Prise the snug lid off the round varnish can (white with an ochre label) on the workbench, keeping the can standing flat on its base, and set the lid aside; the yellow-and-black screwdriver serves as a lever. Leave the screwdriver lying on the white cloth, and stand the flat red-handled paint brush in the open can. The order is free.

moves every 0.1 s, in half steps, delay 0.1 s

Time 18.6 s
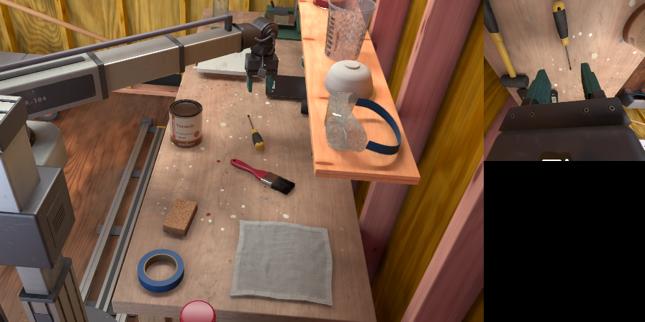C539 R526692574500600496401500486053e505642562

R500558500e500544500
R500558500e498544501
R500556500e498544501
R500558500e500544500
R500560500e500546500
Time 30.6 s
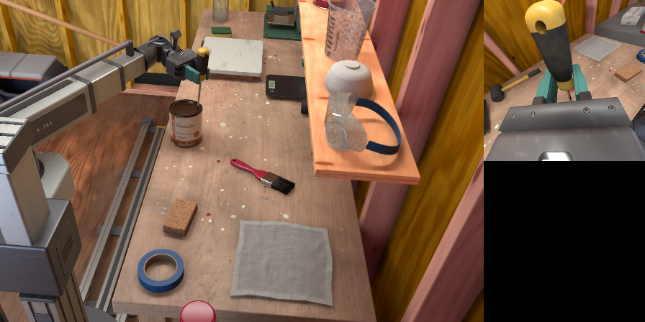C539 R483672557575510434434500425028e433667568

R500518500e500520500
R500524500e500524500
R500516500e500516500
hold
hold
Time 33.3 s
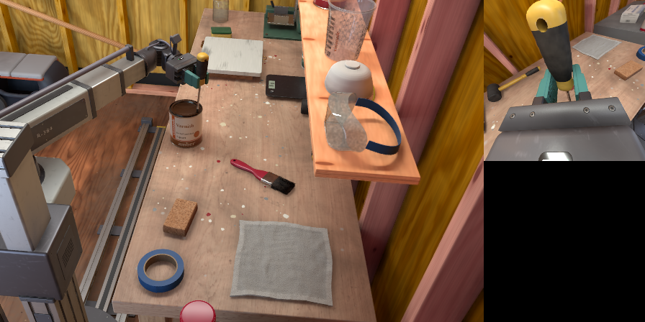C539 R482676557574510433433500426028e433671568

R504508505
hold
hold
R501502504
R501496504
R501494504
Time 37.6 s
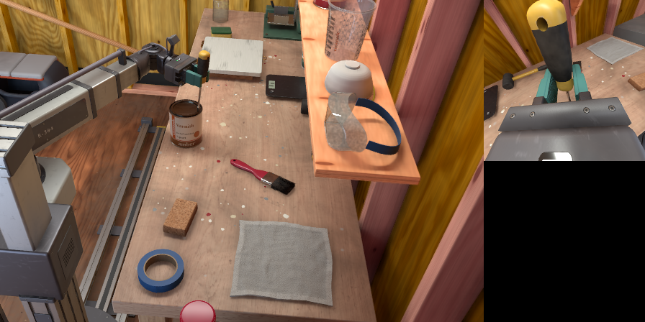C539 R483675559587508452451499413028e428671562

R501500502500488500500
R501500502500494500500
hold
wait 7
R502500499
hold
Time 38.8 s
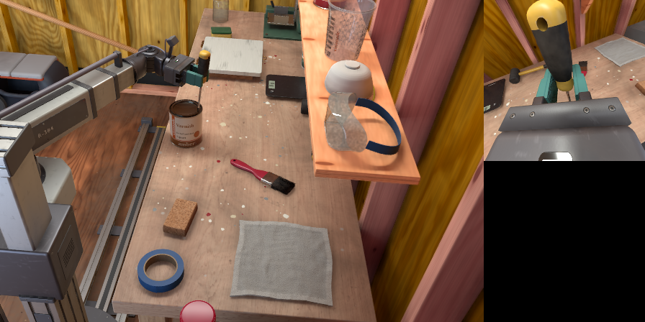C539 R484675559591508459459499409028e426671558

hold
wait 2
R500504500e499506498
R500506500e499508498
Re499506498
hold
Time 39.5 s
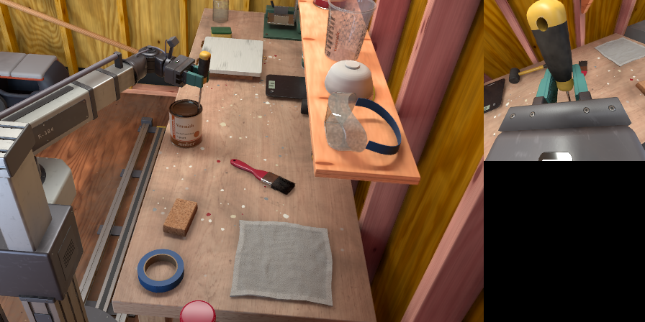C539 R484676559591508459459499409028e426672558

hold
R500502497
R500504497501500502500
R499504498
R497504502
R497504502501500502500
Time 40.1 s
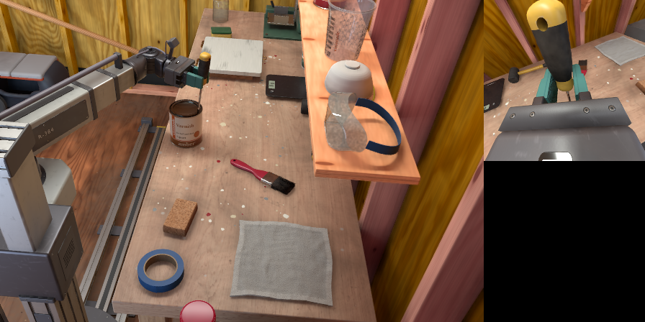C539 R484676559591509459459500409028e426672558

hold
R498504501
hold
R498504501501500502500
hold
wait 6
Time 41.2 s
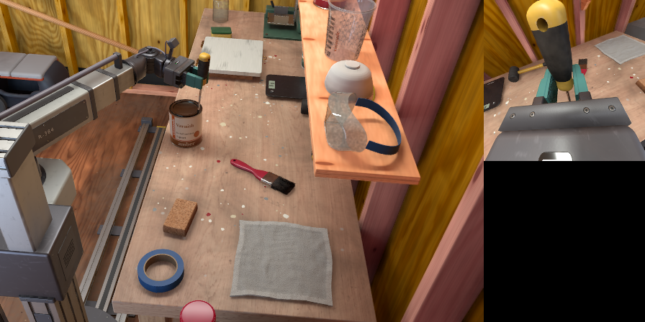C539 R484677559591510459459500409028e426672558

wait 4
R500502500501500502500
R500502500501500502509
hold
hold
hold
R502502499
R508502494503500500500
R516502491
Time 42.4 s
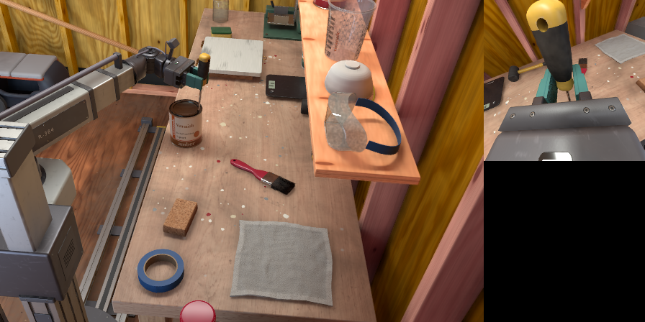C539 R484677559591511459459500409028e426672558

R519504488503500500509
R519506488504500502500
R518506487504500502500
R519506485504502502500
R520508487504502502500
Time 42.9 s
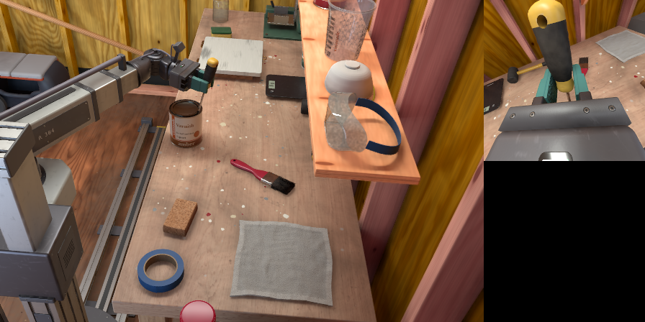C539 R488678556590513459459503409029e430672555

R519508488504500502500
R519510488504500502500
R516510488505500504500
R517510490505502504500
R519510488506502505500
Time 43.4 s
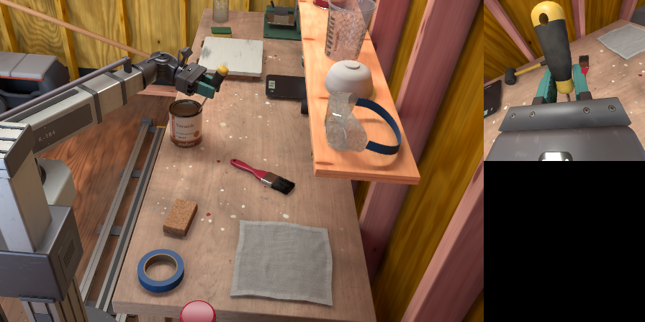C539 R493681553590518459458506410029e434672553

R519514488506502505500
R516514488505500506500
R514514489505500506500
R513514490505500506500
R511512492505502506500
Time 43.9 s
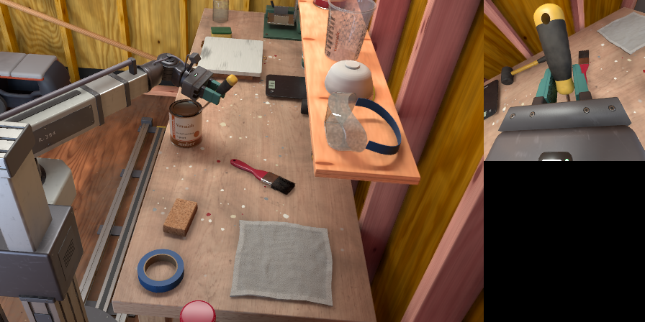C539 R497685550588526460456508410029e438672550

R510510493504502505500
R506504498503500500500
hold
hold
R502502499501500502508
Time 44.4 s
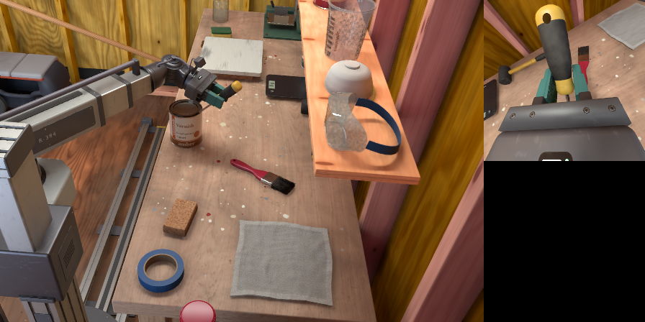C539 R499687549587530460455510411028e441672549

R502506499502500503500
R502508499502500503500
R502508499502500503500
R502508499504500505500
R500510500502502506500
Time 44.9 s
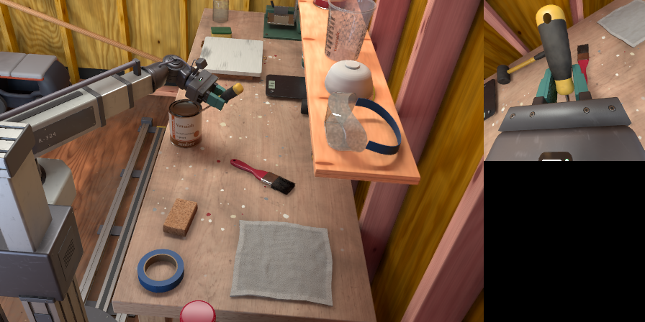C539 R500688548586533460455510411028e442672549

R502512499497508510500
R504516495492514516500
R505520494487516520500
R505520494487516522500
R504520492488516524500
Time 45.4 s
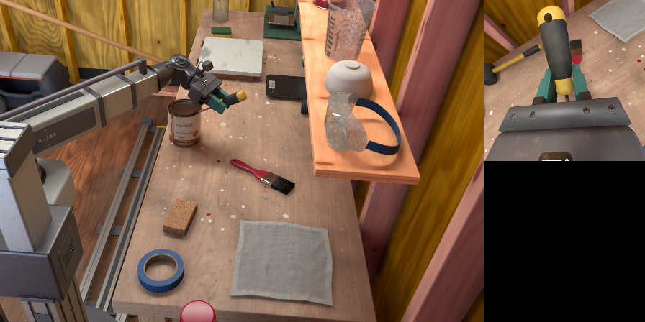C539 R501692547578540452447501415028e446672552

R504518492489516526500
R504518495489514526500
R502518496491512527500
R500520497492512529500
R499518496492512529500
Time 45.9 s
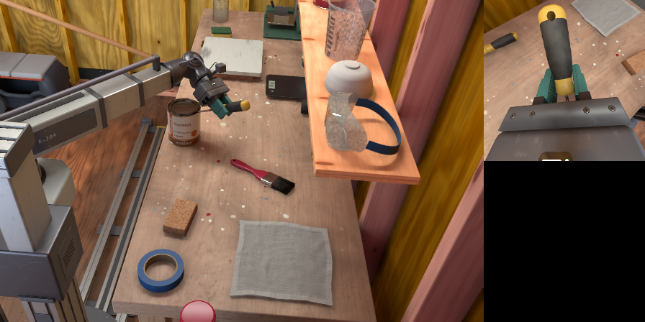C539 R502697545560551439439479423028e455672557

R499516496494510525500
R500512497496508521500
R500508500498504514500
hold
hold
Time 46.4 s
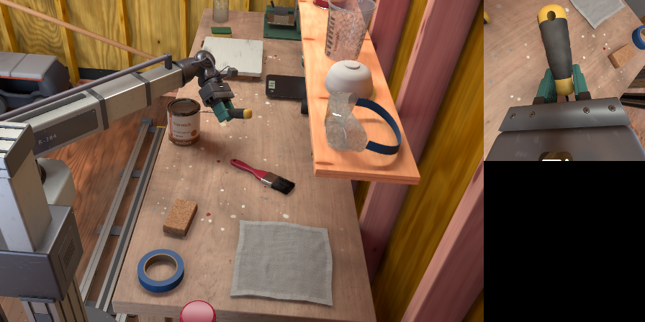C539 R502700544544558432440463429028e463672560

hold
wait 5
R503500498
R506500495
R511500492
R516500491
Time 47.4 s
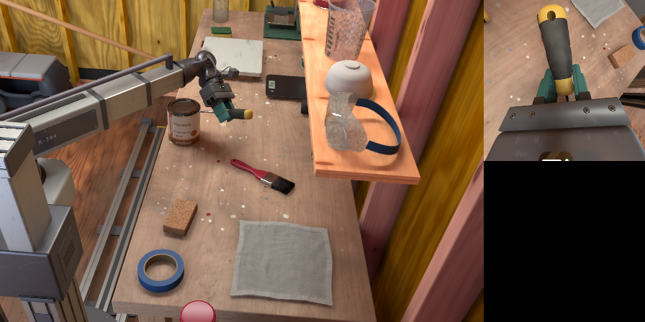C539 R503701543544558432440463429028e463672559

R519500488
R520500487
R513500490
hold
hold
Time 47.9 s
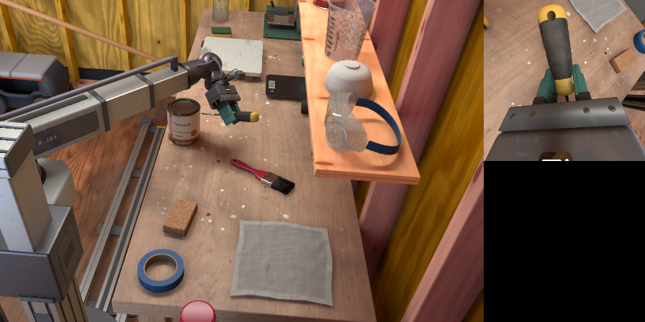C539 R507701541544559432440463429028e467672557

R500498500
R500490500e500492500
R500480500e500480500
R500474500e500474500
R500482500e500482500
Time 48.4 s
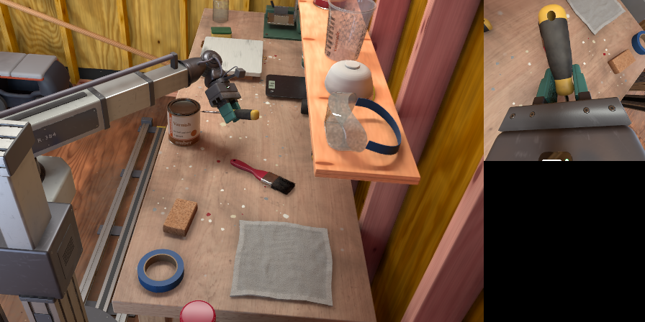C539 R507698541544558432440463429028e467670557

hold
hold
R500502497
R503502478502506499500
R508502454503512498500
R513504428506518495500
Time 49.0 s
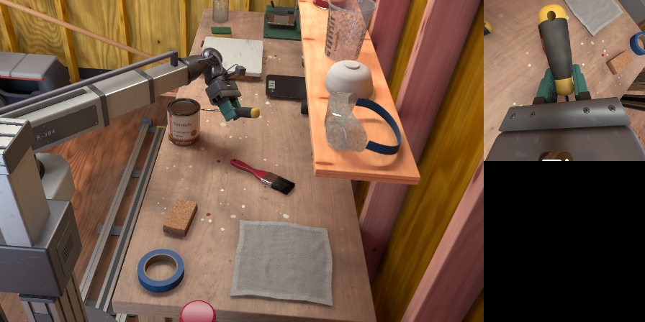C539 R507696539543559432439463430028e468668556

R514506409508524494500
R513506402508526494500
R515506404507526492500
R516506402508528491500
R516506402510528493500
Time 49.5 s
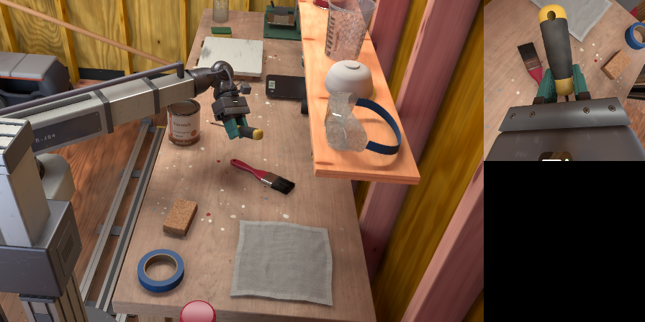C539 R511698516532562428424471442028e475668537

R515506401510526493500
R515508404508526494500
R516510405508528494500
R519510405510528493500
R517508404510528493500
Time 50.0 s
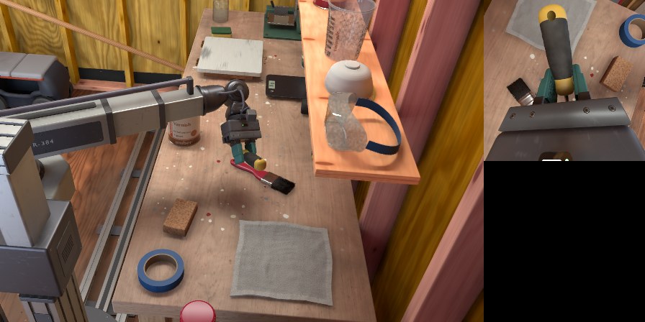C539 R515700490517566427410481461028e484668516

R517508404510528493500
R519510405510530493500
R520510407508530491500
R521512406508530491500
R521512406510530493500
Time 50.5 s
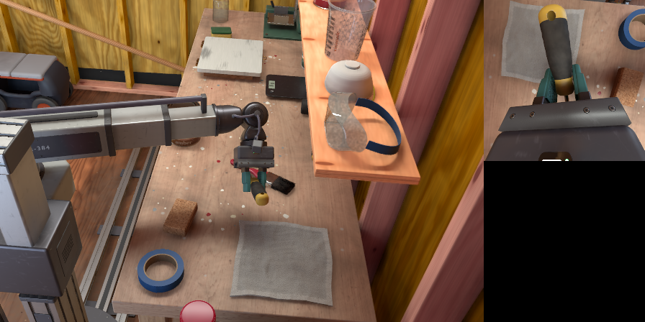C539 R520703465503572431402490485028e494668493

R523510407510530493500
R524510409511530492500
R523510415510528493500
R522510423508526494500
R518508441505520494500
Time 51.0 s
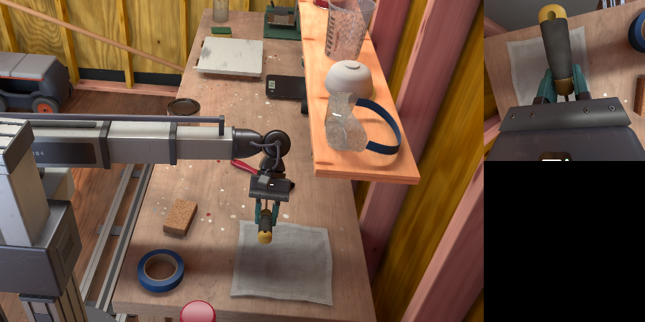C539 R526706440490578439401497512028e506668469

R515506456504516495500
R507504477
R502502493502502499500
hold
R500498503500500500500
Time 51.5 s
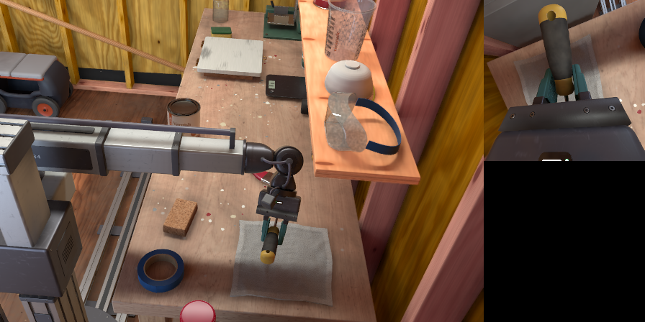C539 R529708430486581443403500524028e511668459

R501500502
R500510500e501510502
R500524500e500526500
R500542500e499538498
R500554500e499544496
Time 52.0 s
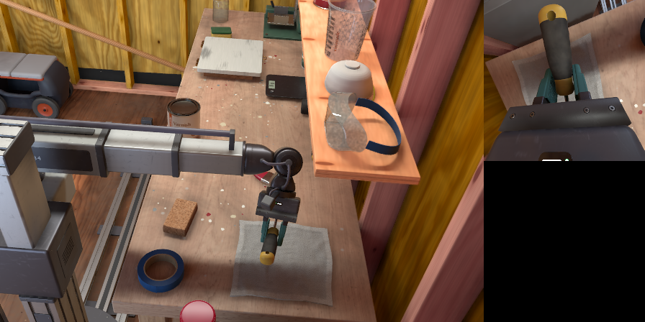C539 R529710430486581443403500524028e511670460

R500558500e499546496
R500556500e499544496
R500554500e499546498
R500548500e501544502
R500536500e501540504
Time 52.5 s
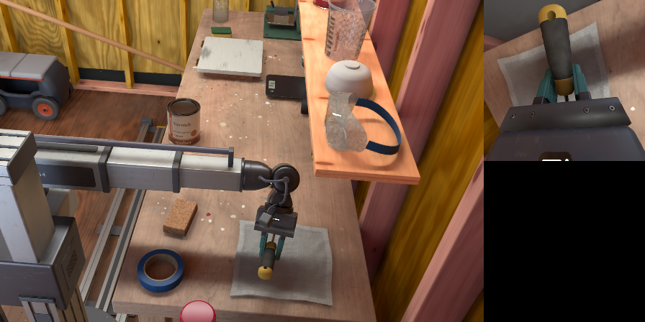C539 R529722430486582444403500524028e511683459

hold
hold
hold
hold
R500502500
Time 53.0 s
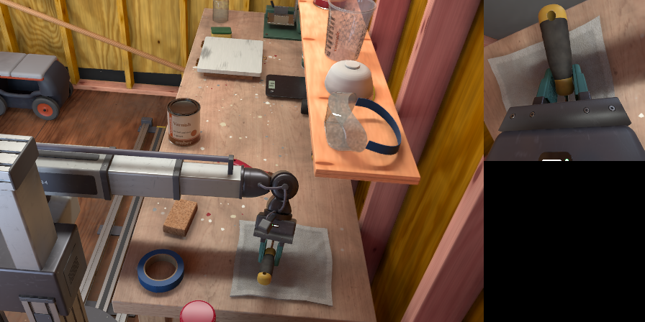C539 R529727430486581443403500524028e511688459

R500508503508500497500
R501514504516500495500
R502522503524500495500
R502526503530500493500
R501524504532500493500
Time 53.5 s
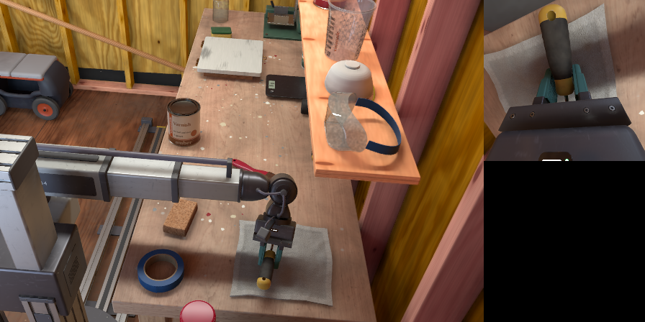C539 R529731431488588454403500524028e510688456

R501520504534500492500
R501518504534500492500
R501516504533500490500
R500512503531500491500
R500508503528500494500
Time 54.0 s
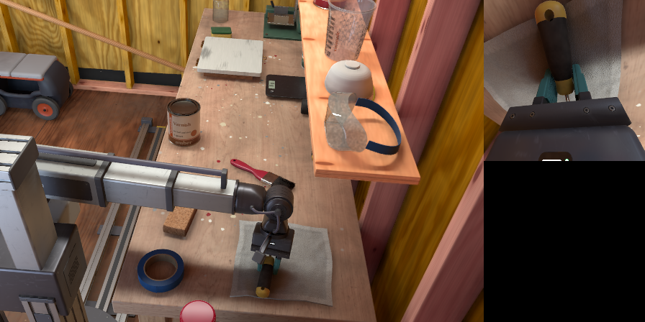C539 R530735432496598481403500524028e507688446

R501506502524500495500
R501502502516500495500
R502502499509500498500
hold
R500500500
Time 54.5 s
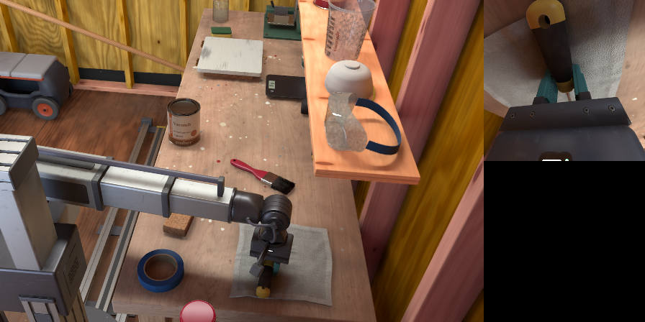C539 R530736432499600496403500524028e506688439

hold
R500500500502500499525
hold
hold
hold
hold
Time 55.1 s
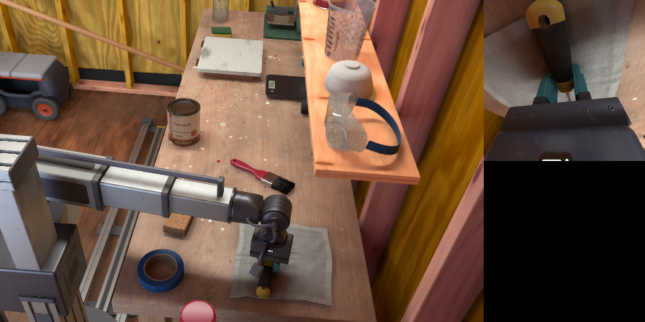C539 R530736432499600497403500524028e505688439

hold
hold
hold
hold
hold
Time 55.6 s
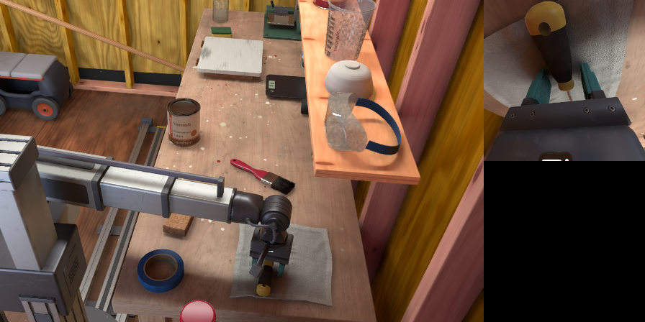C539 R530736432499600497403500524053e505688439

hold
hold
R500496500
R500484500e500484500
R500468500e500468500
R500452500e501458502
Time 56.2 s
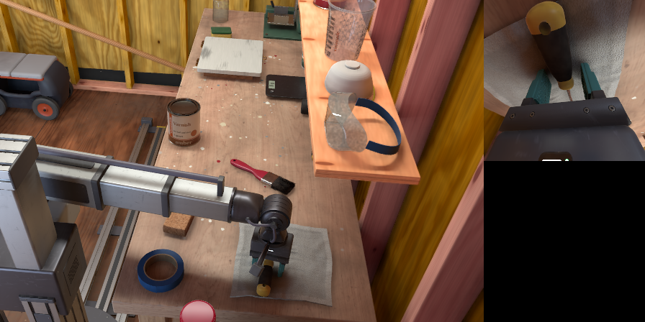C539 R530735432499600497403500524053e505686439

R500442500e501454502
R500440500e501454502
R500442500e500454500
R500444500e500456500
R500452500e500454500
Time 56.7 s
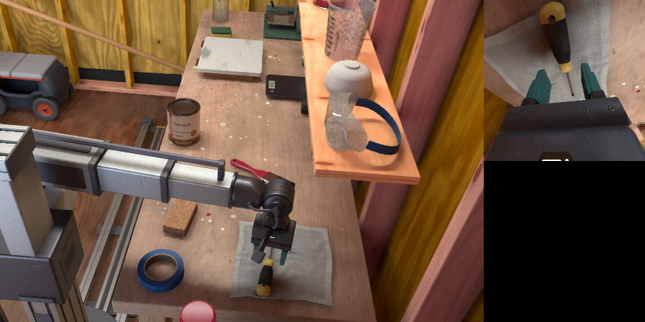C539 R530723432499600497403500524053e505674439

R500468500e500468500
hold
hold
hold
hold
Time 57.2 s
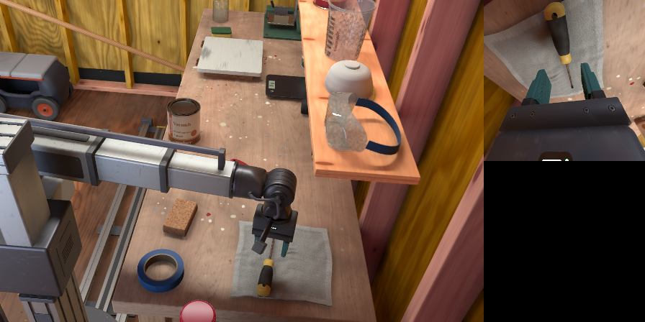C539 R530716432499600497403500524053e505668439

R478500511
R460500520
R466498515
hold
hold
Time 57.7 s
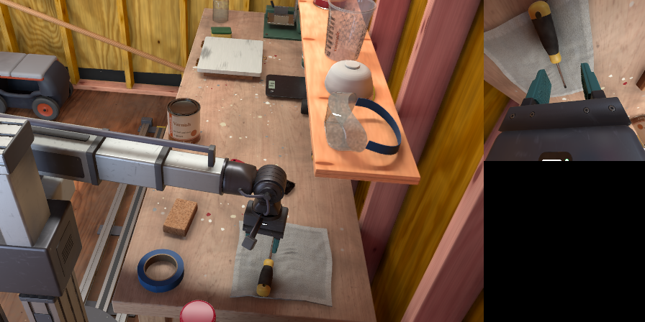C539 R524716435500600497403500524053e500668442

hold
hold
hold
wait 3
R500496500
R500482500e503482500
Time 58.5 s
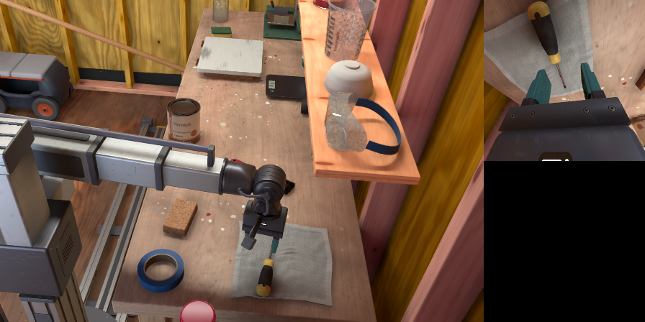C539 R524716435499600497403500524053e500668441

R500464500e503466500
R500452500e503456500
R500446500e503452500
R500450500e503454500
R500460500e503460500
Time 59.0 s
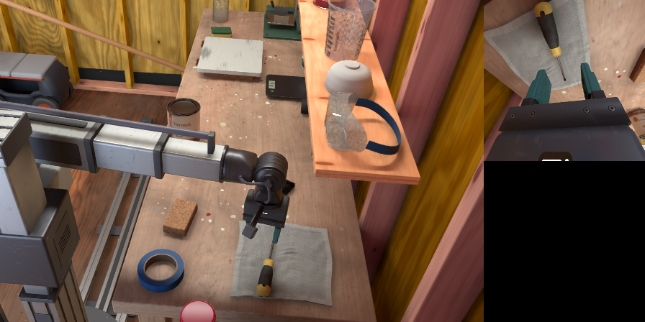C539 R524706435499600497403500524053e500659441

R500478500e503478500
hold
hold
hold
hold
R491500522500496500540
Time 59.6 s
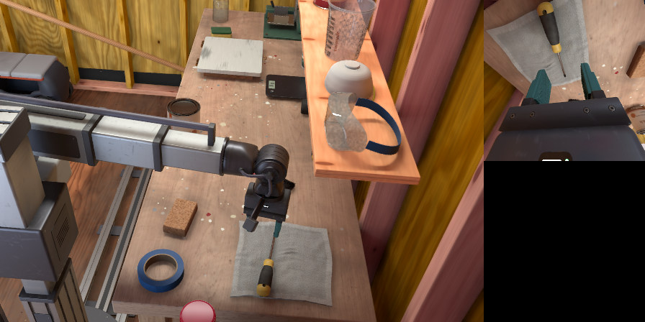C539 R524702435499600497403500524053e500654441

R482500546500490500540
R470500570500486500540
R465500587501482502540
R461500595501480502539
R461500595500480500500
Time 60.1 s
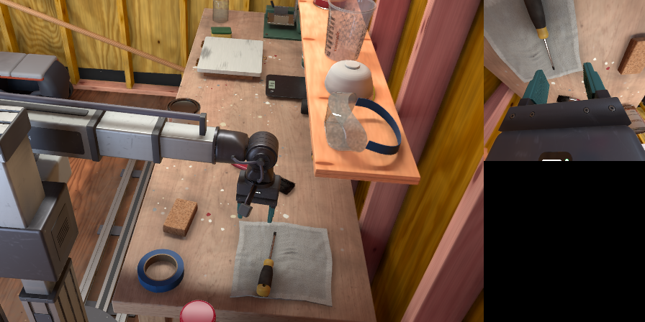C539 R519702449499600497401500514065e494654453

R460500593500480500500
R462500592503480500500
R463500593503480500500
R463500593503480500500
R461500595501478502500
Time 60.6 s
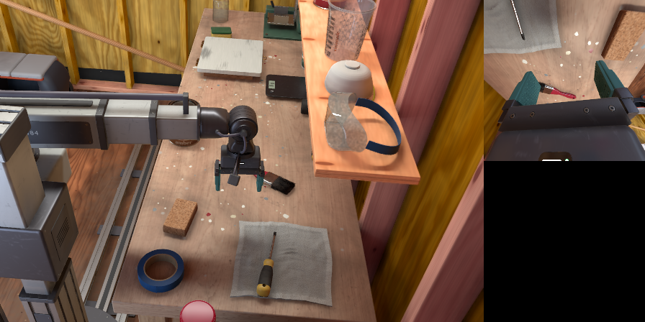C539 R508702474500600497400500496094e483654474

R461500595501478502500
R461500595503480500500
R461500595503480500500
R461500595501480502500
R461500595501480502500
